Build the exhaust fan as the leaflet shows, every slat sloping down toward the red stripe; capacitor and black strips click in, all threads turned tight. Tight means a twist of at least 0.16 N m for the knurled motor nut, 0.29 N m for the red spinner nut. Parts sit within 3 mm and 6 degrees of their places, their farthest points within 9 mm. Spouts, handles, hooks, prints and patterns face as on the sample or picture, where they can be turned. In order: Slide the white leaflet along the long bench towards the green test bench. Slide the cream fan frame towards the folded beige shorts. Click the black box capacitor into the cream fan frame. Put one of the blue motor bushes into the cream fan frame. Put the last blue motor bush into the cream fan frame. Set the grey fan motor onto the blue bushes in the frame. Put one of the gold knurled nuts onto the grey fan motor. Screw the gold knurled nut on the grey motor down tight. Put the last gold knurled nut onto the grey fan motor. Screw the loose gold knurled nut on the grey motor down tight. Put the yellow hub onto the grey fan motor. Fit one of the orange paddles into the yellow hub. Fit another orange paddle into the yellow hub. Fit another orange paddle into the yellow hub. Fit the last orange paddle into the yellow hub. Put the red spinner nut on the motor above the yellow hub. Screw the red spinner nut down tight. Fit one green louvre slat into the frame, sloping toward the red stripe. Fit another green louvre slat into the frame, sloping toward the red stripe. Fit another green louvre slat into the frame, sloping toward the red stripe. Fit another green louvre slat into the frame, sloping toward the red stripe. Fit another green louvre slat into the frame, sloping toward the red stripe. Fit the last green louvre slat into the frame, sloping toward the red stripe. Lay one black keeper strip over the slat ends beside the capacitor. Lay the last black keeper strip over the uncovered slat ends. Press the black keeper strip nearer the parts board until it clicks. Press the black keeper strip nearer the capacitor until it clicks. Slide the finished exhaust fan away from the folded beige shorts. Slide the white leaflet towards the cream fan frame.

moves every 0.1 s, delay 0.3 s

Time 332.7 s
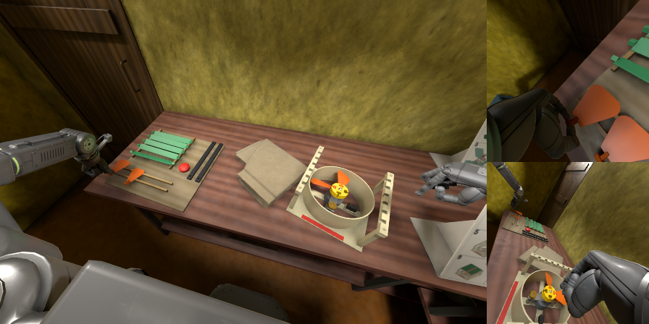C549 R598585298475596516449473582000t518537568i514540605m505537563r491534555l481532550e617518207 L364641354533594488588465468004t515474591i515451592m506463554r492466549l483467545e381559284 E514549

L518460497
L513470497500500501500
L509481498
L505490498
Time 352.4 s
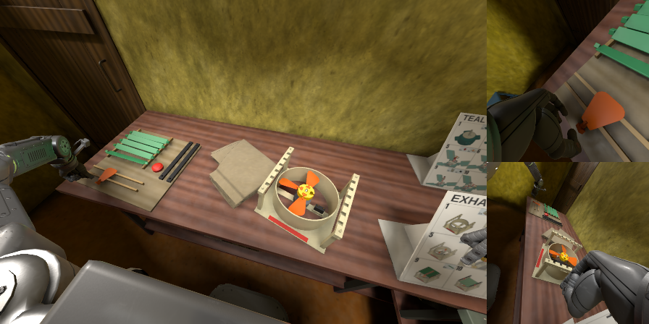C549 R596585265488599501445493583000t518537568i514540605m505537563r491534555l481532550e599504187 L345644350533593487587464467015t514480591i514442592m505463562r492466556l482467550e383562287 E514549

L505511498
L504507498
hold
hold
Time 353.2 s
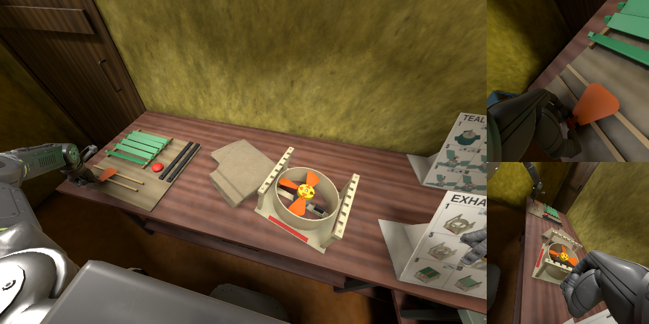C549 R596585265488599500445493583000t518537568i514540605m505537563r491534555l481532550e598504187 L348650349533593487587464467015t514480591i514442592m505463562r492466556l482467550e384564288 E514549

Lt501495500i501505500
Li501505500
Li500505500
Li500505500
Lt500498500i500505500
Lt500498500i501506500
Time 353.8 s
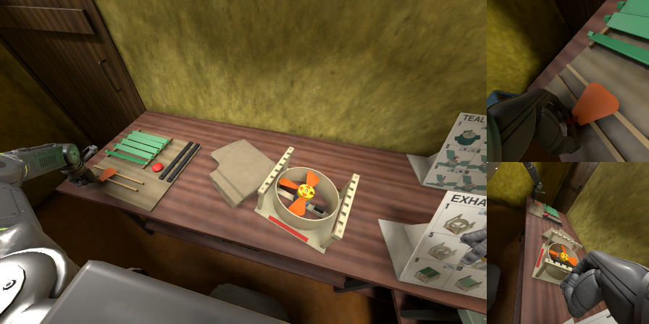C549 R596585265488599500445493583000t518537568i514540605m505537563r491534555l481532550e598504187 L348651349533593487587464467008t515475591i515446592m505463562r492466556l482467550e384564288 E514549

Lt500500498i501502498
Lt500496497i501504496m500500498r500500498l500500498
Lt501493496i501506495m500500497
Li501506497r500500497l501500498
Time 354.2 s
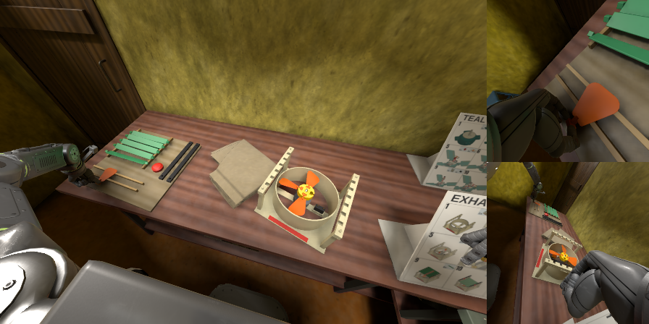C549 R596585265488599500445493583000t518537568i514540605m505537563r491534555l481532550e599504187 L348651349533593487587464467005t515475591i515450593m505463562r492466556l482467550e384564288 E514549

R501498502 L500495499t501492497i501507497m500500497l501499498
R503496507 L501489499r500500498
R506492517 L505484499m500500497r500500498l500500498
R510487529 L513482498501502500500r500500498l500500498
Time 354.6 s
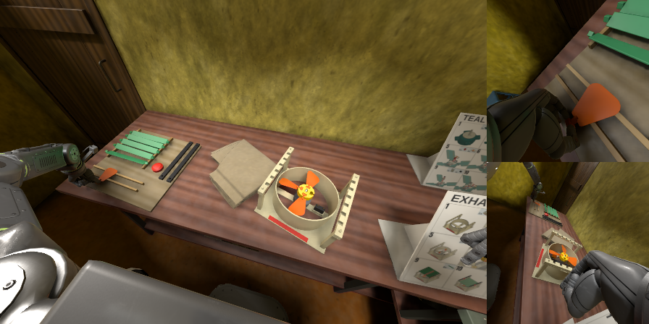C549 R596585265488599500445493583000t518537568i514540605m505537563r491534555l481532550e598504187 L348651349533593487587464467005t515474590i515451591m505463559r492466553l482467548e384564288 E514549

R513482541 L525483497501505501500
R515478550 L539484496502508502500m500500498r500500498l500500498
R516477555 L553484494503511503500
R516477555 L565482493504514503500
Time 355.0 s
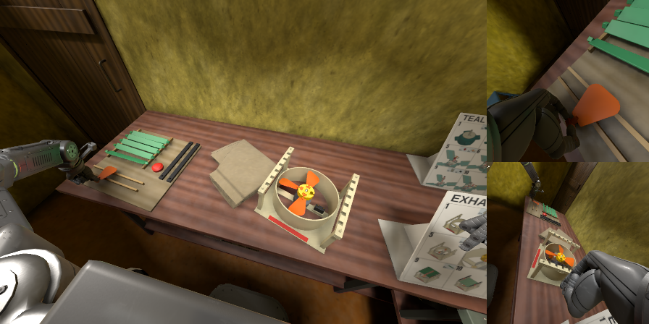C549 R597583270489599500444493583000t518537568i514540605m505537563r491534555l481532550e601504191 L349647349533593487587464467005t515474590i515451591m505463556r492466551l482466546e383562285 E514549

R515479550 L573481492504516503500m500499498r500499498l500499499
R513481543 L577480491504516503500
R510485534 L579480491504516503500
R508489524 L579480491505516503500
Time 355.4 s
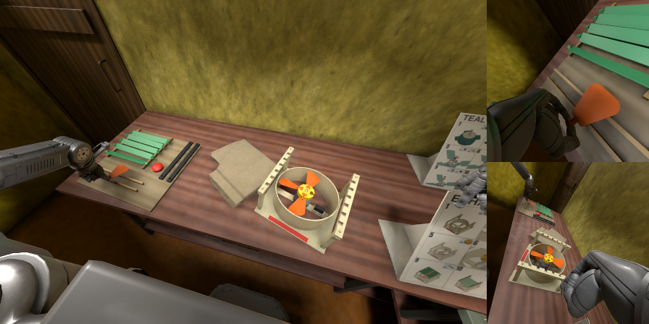C549 R603575289489599499444494583000t518537568i514540605m505537563r491534555l481532550e606503204 L367641347528595486583469454005t515474590i515451591m505463554r492466549l482466544e377558275 E514549

R505493515 L579481491505517502500
R503496507 L578481490505517502500r500499500
L578482490504517501500
L578482490504516501500
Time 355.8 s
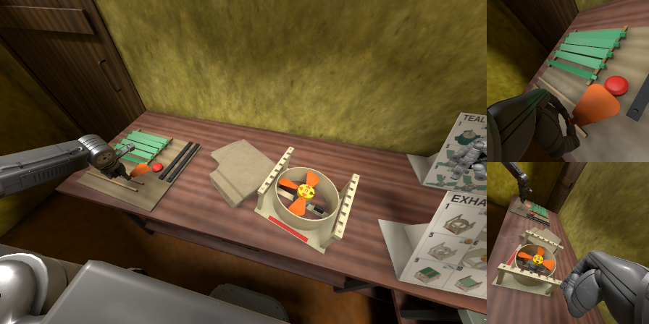C549 R606571299488599500444494583000t518537568i514540605m505537563r491534555l481532550e608503215 L388636345522597487576475441005t515474590i515451591m505462553r492466548l482465543e375558269 E514549

L579482490504516501500
L579482490505517501500e515496536
Re503503499 L578482491505517501500e520493541
L577482491505517501500
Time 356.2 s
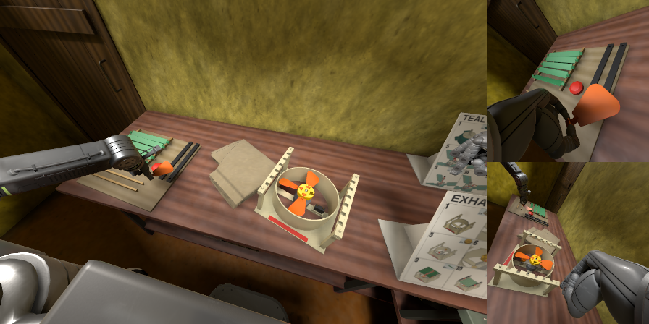C549 R606570301489599500445493583000t518537568i514540605m505537563r491534555l481532550e608504217 L416629342516598489563481425005t515474590i515451591m505462553r492465548l482465543e376557273 E514549

L577482490505516501500
L577482490505516501500e536489550
L578482490505516500500e546478554
L577482490505517500500e554467553
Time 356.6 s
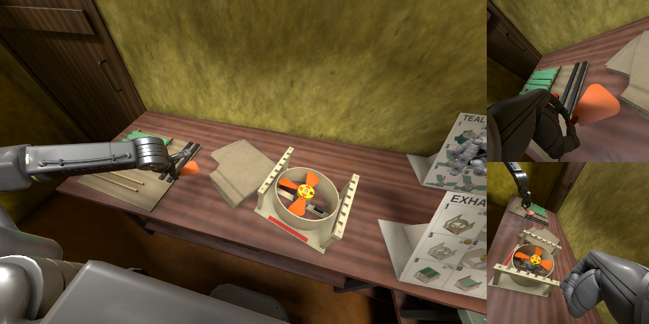C549 R606570301489599500444493583000t518537568i514540605m505537563r491534555l481532550e608504216 L439624340513599492550486414005t515474590i515451591m505462553r492465548l482465543e382556285 E514549

L576481490505517500500e565457550
L575481490506516499500e571454543
L575481491506516499500e573457535
L575481490506516499500e576459526
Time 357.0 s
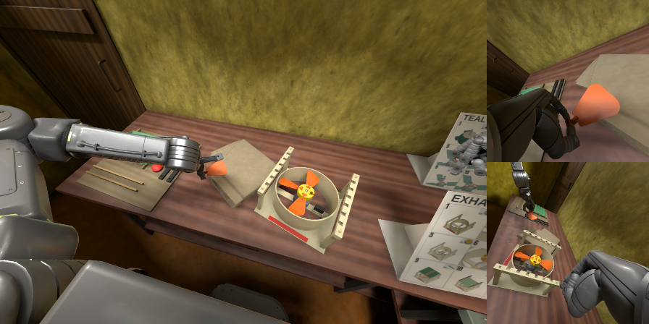C549 R606570301489599500445493583000t518537568i514540605m505537563r491534555l481532550e608504216 L467618337511599496531493405005t515474590i515451591m505462553r492465548l482465543e396550302 E514549

L576481491505516499500e574467519
L576481490505517498500e570476513
L575481490505517498500e563486509
L575481490505517497500e560491505
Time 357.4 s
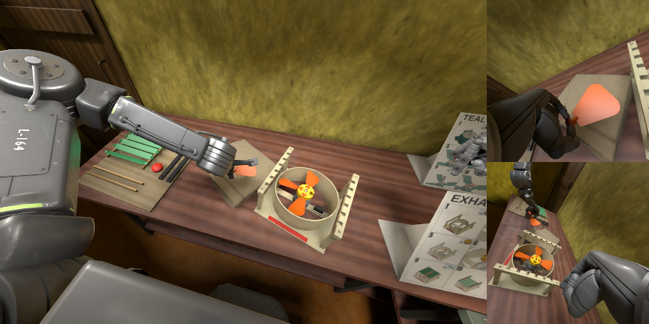C549 R606570301489599500445493583000t518537568i514540605m505537563r491534555l481532550e608504216 L491612334511599501514499401005t515474590i515451591m505462553r492465548l482465543e419536315 E514549

L575482491505516497500e557495502
L575482491506516497500e556497499
L576483491506517496500e553501497
L576486491506518496500e551509497
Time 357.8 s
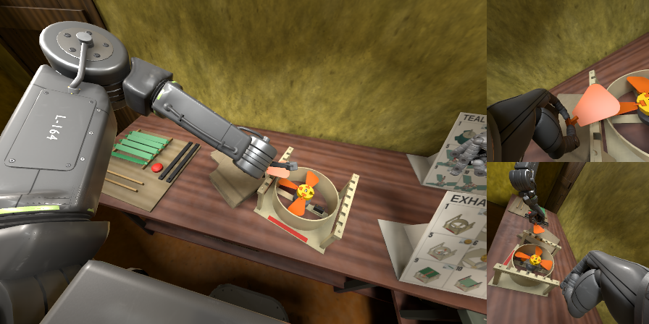C549 R606570301489599500445493583000t518537568i514540605m505537563r491534555l481532550e608504216 L516606331512599504495505400005t515474590i515451591m505462553r492465548l482465543e441529319 E514549

L572498491506519495500
L565516492506521495500
L549537494506522494500
L530554497505520494500e513557509
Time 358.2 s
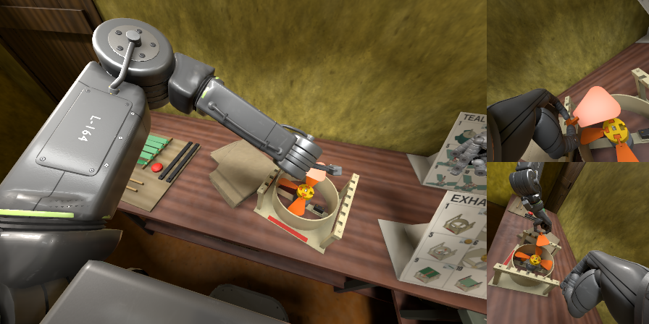C549 R606570301489599500445493583000t518537568i514540605m505537563r491534555l481532550e608504216 L541601329516598507477511403005t515474590i515451591m505462553r492465548l482465543e459528318 E514549

L512560499504517495500e498565511
Re501501500 L502558500503513496500e489567510
L497548500503509497500
L497536500
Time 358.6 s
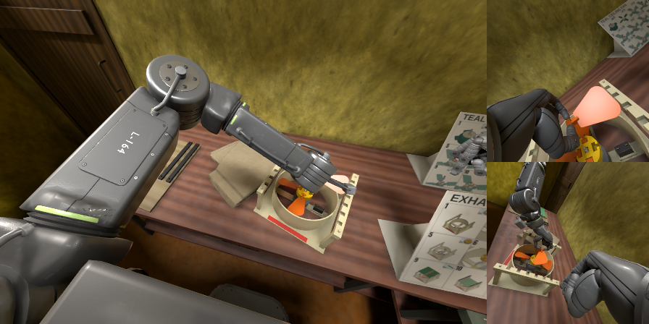C549 R606570301488599500445493583000t518537568i514540605m505537563r491534555l481532550e607504216 L557613327523597509456518412005t515474590i515451591m505462553r492465548l482465543e470539319 E514549

L497523500
L498512500
hold
hold
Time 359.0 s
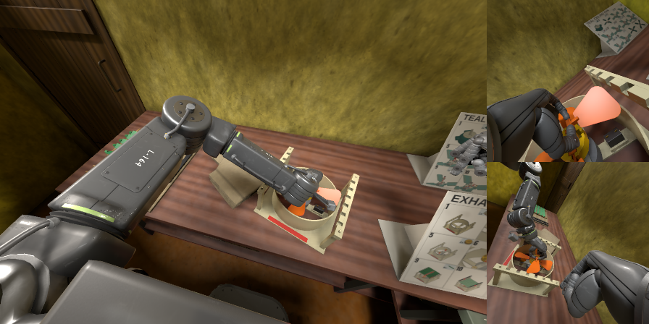C549 R606570301488599500445493583000t518537568i514540605m505537563r491534555l481532550e608504215 L558627327526596509448522417005t515474590i515451591m505462553r492465548l482465543e468557321 E514549

hold
hold
hold
hold
hold
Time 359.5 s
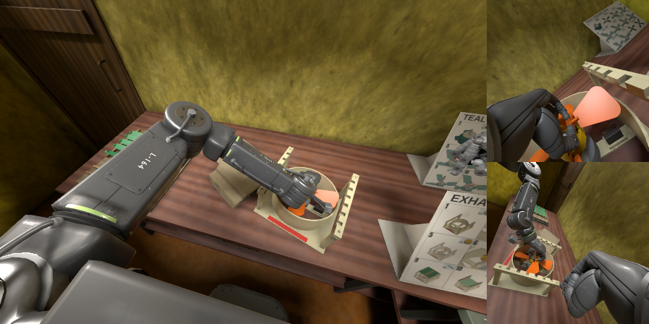C549 R606570301488599500445493583000t518537568i514540605m505537563r491534555l481532550e608504216 L558630327527596509448522417005t515474590i515451591m505462553r492465548l482465543e467560321 E514549

hold
R497498500 L498500500
L497500500
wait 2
R498499499
hold
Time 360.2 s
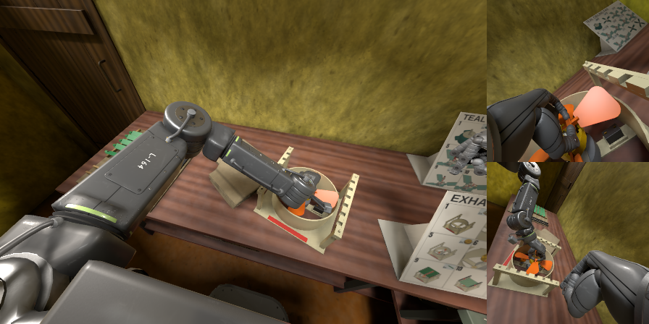C549 R606570301488599500445493583000t518537568i514540605m505537563r491534555l481532550e608504216 L558630327527596509448522417005t515474590i515451591m505462553r492465548l482465543e467560321 E514549

L499499499
L499500499498501497500
L499503499493503493500
L499505500490503491500
L499505500492503493500
L499504500
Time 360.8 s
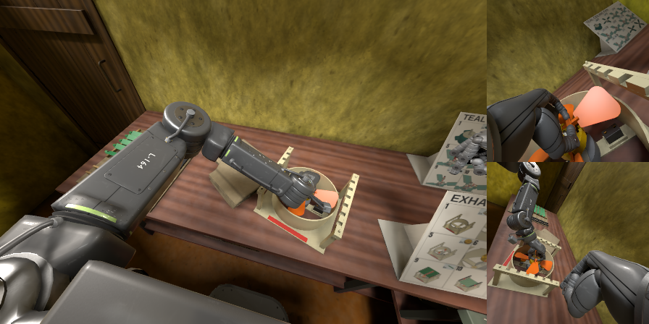C549 R606570301488599500445493583000t518537568i514540605m505537563r491534555l481532550e608504216 L557630327528596508448522417005t515474590i515451591m505462553r492465548l482465543e467560321 E514549

hold
L498501500
hold
L497501500
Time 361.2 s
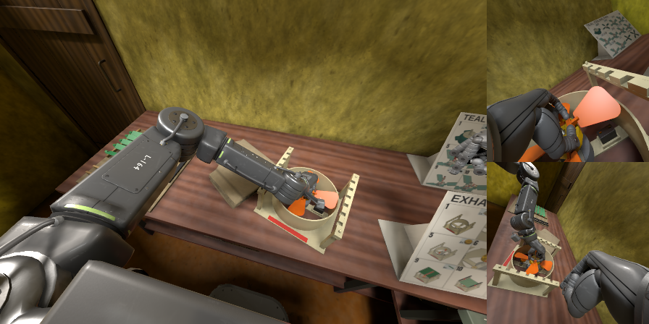C549 R606570301488599500445493583000t518537568i514540605m505537563r491534555l481532550e608504216 L558632327535594499447519417005t515474590i515451591m505462553r492465548l482465543e463564321 E514549

L497501499500500501500
L498501498500500504500e509493499
L500500498499500507500e511488499
L501500499499501511500e515489498
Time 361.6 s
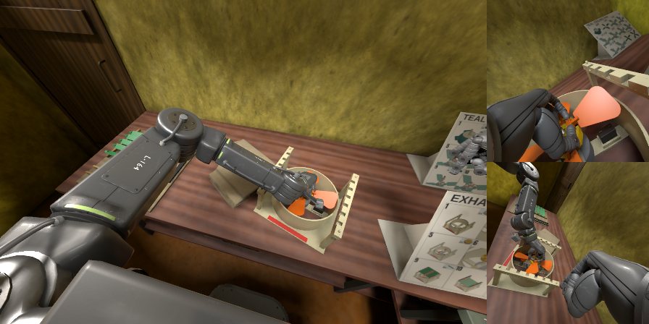C549 R606570301488599500445493583000t518537568i514540605m505537563r491534555l481532550e608504216 L557632327535594499447519417005t515474590i515451591m505462553r492465548l482465543e462564322 E514549

L502501499498501513500e517491497
L502502499498501514500
L501504499498500511500
L501504499499500508500
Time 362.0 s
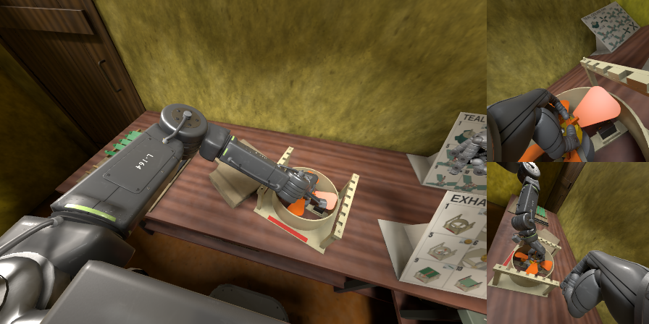C549 R606570301488599500445493583000t518537568i514540605m505537563r491534555l481532550e608504216 L557633327527596498445514418005t515474590i515451592m505462553r492465548l482465543e464562321 E514549

L500503499
hold
hold
hold
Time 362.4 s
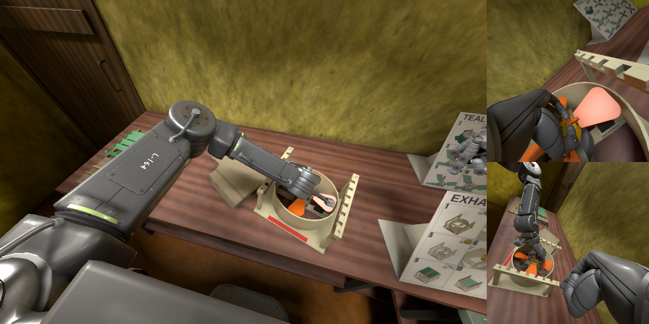C549 R606570301488599500445493583000t518537568i514540605m505537563r491534555l481532550e608504216 L558634327515599496444505418005t515474590i515451592m505462553r492465548l482465543e470559320 E514549

hold
L499500500500501500500t501496498i501504498
Lt500499500i500501500
Lt500501500i500499500
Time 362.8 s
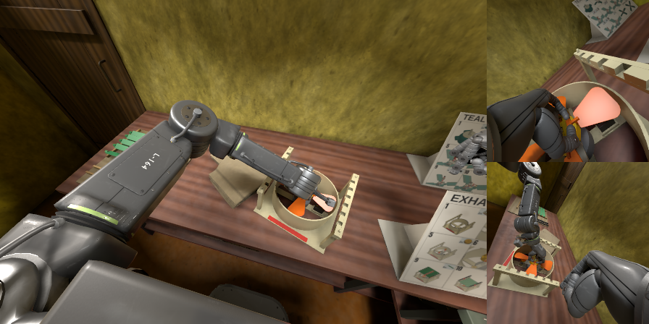C549 R606570301488599500445493583000t518537568i514540605m505537563r491534555l481532550e608504216 L558635327514599496444505418005t515474590i515451592m505462553r492465548l482465543e471559320 E514549

L499500499500500501500t500502500i500498500
L499498499501499504500t500503500i500497500
L500495499503499508500t499503500i499497500
L500493499504500511500t499504500i499496500
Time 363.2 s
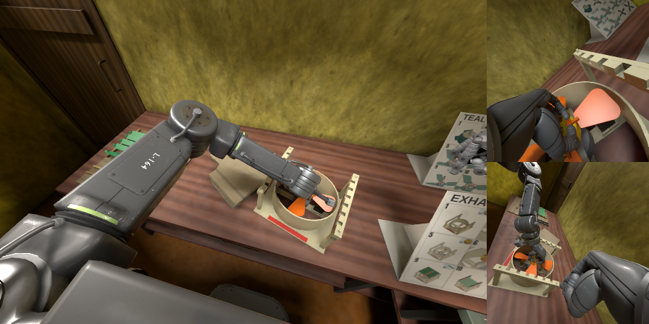C549 R606570301488599500445493583000t518537568i514540605m505537563r491534555l481532550e608504216 L558635327514599496443504418006t515474590i515450592m505462553r492465548l482465543e470559320 E514549

L501493499503500511500t499498501i500503500m500501510r500501508l501502507e514495495
L500495498502501508500t500496501i501505500e508502497
Lr500501506e502507499
L497499499t500496500i500505500m500500502
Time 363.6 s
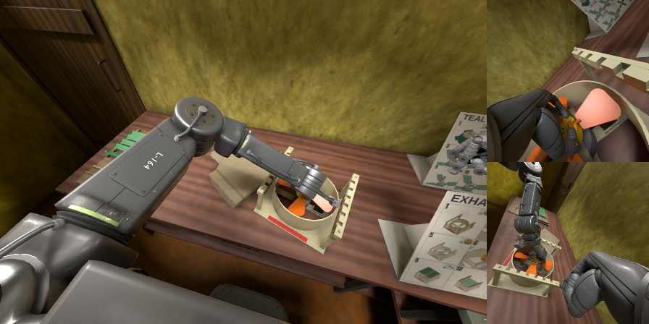C549 R606570301488599500445493583000t518537568i514540605m505537563r491534555l481532550e608504216 L558634327507600498443502418011t515478590i515447592m505462553r492465548l482465543e474557319 E514549

L496500499t500497500i500505500e496510501
L496501499t500497500i501505500e496509501
L497501499t500496499i501504499
L498503499t500496499
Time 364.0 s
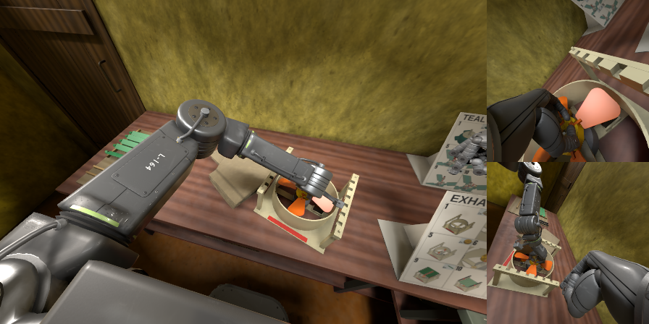C549 R606570301488599500445493583000t518537568i514540605m505537563r491534555l481532550e608504216 L558633327500600500443500418003t515473591i515453592m505463562r492466555l483467550e475558318 E514549

L498504499t500496500
L499505500t500496500
L499505500t500496500
Lt500495500
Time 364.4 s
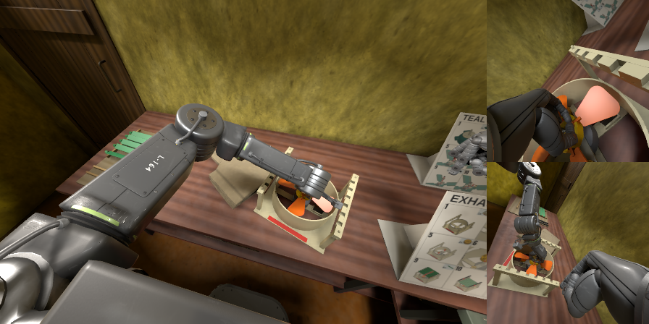C549 R606570301488599500445493583000t518537568i514540605m505537563r491534555l481532550e608504216 L557634327500600500442500418000t515470590i516457591m505464562r492466555l483467550e474560319 E514549

Lt500498499i500502499
Lt501496497i501506497m500500498r500500498l500500498
Lt501494496i501508495m500500497
Lr500500497l500500498
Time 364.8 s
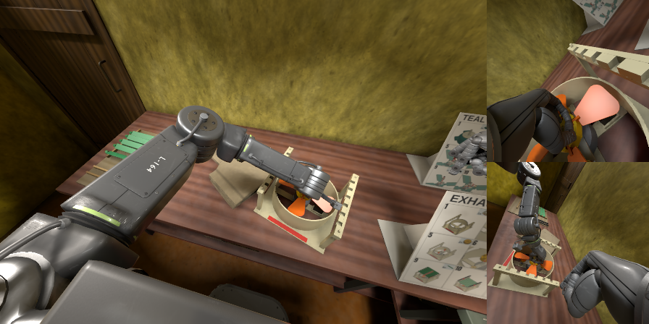C549 R606570301488599501445493583000t518537568i514540605m505537563r491534555l481532550e608504216 L557635327500600500443500418000t514466591i516456592m505464562r492466555l483467550e474561319 E514549

L499501498m500500497l500500498
Li500507496r500500498
Lm500500497r500500498l501500498
Lr500500498
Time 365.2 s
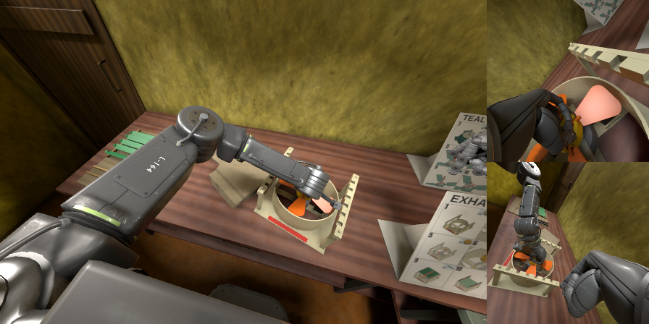C549 R606570301488599500445493583000t518537568i514540605m505537563r491534555l481532550e608504216 L557635327500600500443500418000t514466590i518458591m505463560r492466553l482467548e474561319 E514549

Lm500500497r500500498l500500498
R498500497 L498498500r500500498
R496502491 L498491499m500500498r500499498l500499498
R494506482 L498482499m500499498
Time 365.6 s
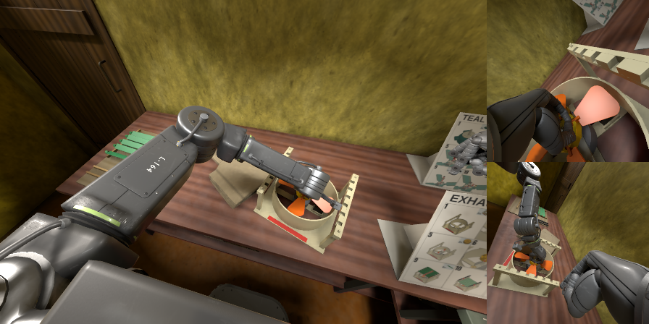C549 R606570302488599500445493583000t518537568i514540605m505537563r491534555l481532550e608504216 L557635327500600500442500418000t514466590i516458591m505463556r492467550l483467546e474561319 E514549

R490511470 L499472499l500499499
R487515459 L498462499500499500500t502493496r499499499
R484519449 L496451499l500499499e494468502
R483522444 L487447502500498500500
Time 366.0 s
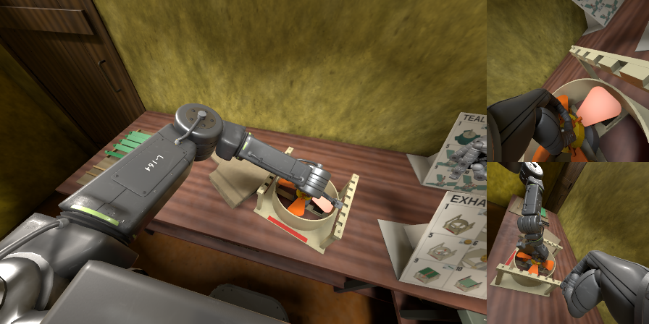C549 R605571299488599501445493583000t518537568i514540605m505537563r491534555l481532550e607504214 L557633327500600500443500418000t514466590i516458591m506463554r492466548l482466544e473560319 E514549

R482522443 L468453508r500499499
R483521446 L449466514500498500500t502494498i501505498r500499500
R484518453 L434483518500498500500t501504506i499493507m500501502r500500501l500501502e439484508
R486514462 L427496520500498500500t500525513i497476512m500501506r500501505l500501503
